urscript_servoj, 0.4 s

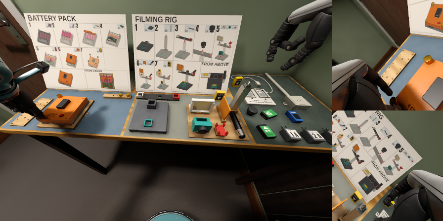R joints 136 75 -69 121 92 -100 46, 478 -332 217, 0 -1 -100, 100 0 0, 16, tips 15 25 125, 15 69 126, 6 43 74. L joints 143 61 -118 115 70 -100 115, 553 386 54, 1 0 -100, -40 -92 0, 11, tips 16 -28 125, 16 -65 125, 6 -43 74. Torso joints 97. Base. Head -9 49. Camera 250 -12 341, 65 -10 -75, -16 -99 0
servoj([2.3712, 1.3015, -1.1982, 2.1177, 1.6123, -1.7517, 0.8071]) # right
rq_move(211) # right
set_thumb([0.015, 0.025, 0.125]) # right
set_index([0.015, 0.069, 0.126]) # right
set_middle([0.006, 0.043, 0.074]) # right
servoj([2.4949, 1.0632, -2.0636, 2.0126, 1.2299, -1.7492, 2.0050]) # left
rq_move(225) # left
set_thumb([0.016, -0.028, 0.125]) # left
set_index([0.016, -0.065, 0.125]) # left
set_middle([0.006, -0.043, 0.074]) # left
set_torso([0.097])
set_base([0.000, 0.000, 0.0000])
set_head([-0.1556, 0.8491])

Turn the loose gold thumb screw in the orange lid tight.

servoj([2.3695, 1.3018, -1.1995, 2.1188, 1.6114, -1.7494, 0.8078]) # right
set_thumb([0.015, 0.024, 0.125]) # right
set_middle([0.006, 0.044, 0.074]) # right
servoj([2.4453, 0.7980, -2.1382, 1.6254, 1.6242, -1.9600, 2.6471]) # left
rq_move(236) # left
set_thumb([0.016, -0.032, 0.125]) # left
set_index([0.016, -0.062, 0.125]) # left
set_middle([0.006, -0.043, 0.073]) # left
set_head([-0.1569, 0.8486])
